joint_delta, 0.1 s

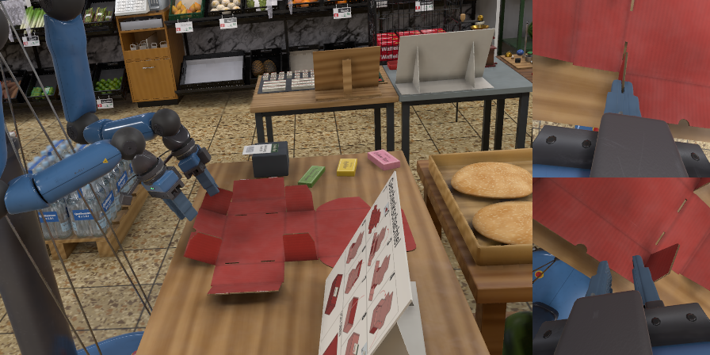R joints -22 -18 126 -3 -81 -27, 396 -101 915, 44 12 -89, 69 -68 24, 30. L joints -27 -11 115 -11 -81 26, 430 88 885, 44 0 -90, 0 -100 0, 2. Torso joints 743. Base. Camera 722 -1316 1538, -9 91 -41, 99 6 -10

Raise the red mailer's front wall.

R448461489457605382500 L547599433564355453498 B500500500
